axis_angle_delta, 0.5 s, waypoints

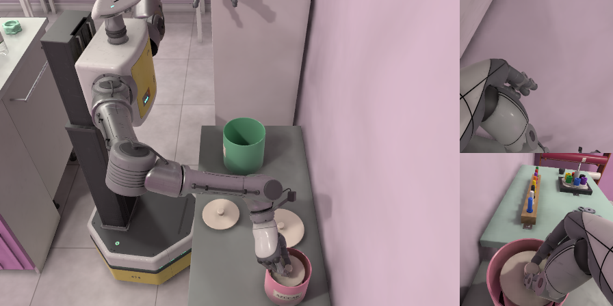R 651 -587 117, 48 -5 -88, -10 -100 0, 6, tips 16 36 133, 17 68 136, 7 49 67, -12 47 60. L 371 46 549, 32 -91 -26, -95 -32 -4, 104, tips 9 10 133, 25 -112 135, 6 -113 135, -11 -113 131. Camera 571 -1160 1134, -9 69 -72, 99 13 0

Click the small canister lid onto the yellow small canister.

right position: 0.2 0.1 -0.4; gripper: 0.0; thumb: 1.0 1.8 -0.6; index: 0.3 -2.0 -0.7; middle: 0.0 0.0 0.1; ring: 0.0 0.0 0.0
left position: 0.0 0.0 0.0; rotation: -0.71 -0.70 0.02 0.1
